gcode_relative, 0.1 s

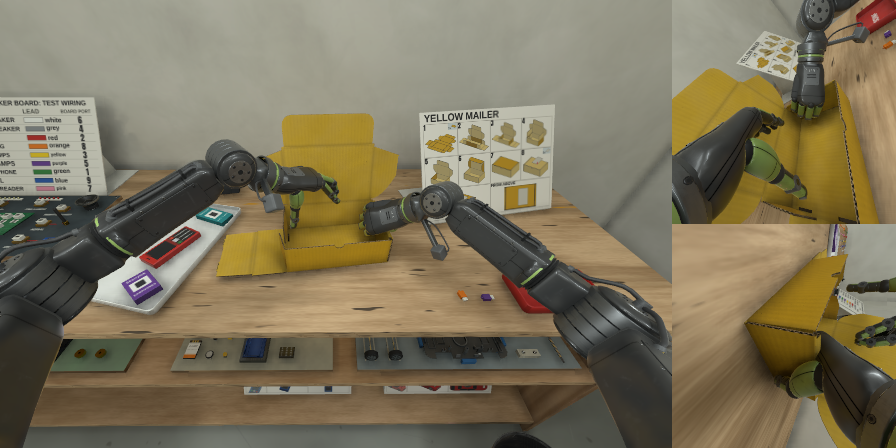R 644 -105 22, 69 0 -72, -14 98 -14, 5, tips 14 38 124, 21 58 125, 4 57 125, -13 55 122, -27 54 109. L 593 49 118, 26 -15 -95, -51 82 -27, 96, tips 15 12 123, 21 -103 125, 4 -106 126, -12 -103 122, -28 -99 105. Base. Head 0 39. Camera 107 1 471, 78 0 -63, 0 -100 0

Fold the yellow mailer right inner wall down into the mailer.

T1 G91 G1 X0.0 Y0.0 Z0.0 A0.0 B0.0 C0.0 S0.0
T1 M100 (thumb) -1.1 -0.6 -0.1
T2 G91 G1 X0.4 Y-0.9 Z-3.8 A1.0 B1.3 C-0.7 S88.0
T2 M100 (thumb) 0.1 -7.6 0.7
T2 M100 (index) -0.1 7.0 0.7
T2 M100 (middle) 0.0 6.2 0.0
T2 M100 (ring) 0.0 6.4 0.2
T2 M100 (little) 0.3 4.5 2.2
